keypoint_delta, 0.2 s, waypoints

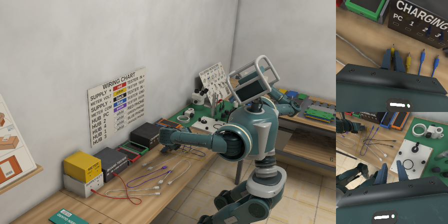R 449 828 1978, -67 74 -5, -7 1 100, 26. L 16 1071 1723, -62 74 26, 38 0 92, 10. Base. Camera 1087, 2 43 90, 100 -4 0

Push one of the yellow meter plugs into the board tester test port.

R500500500 L499503500497500490504500508 B500500500
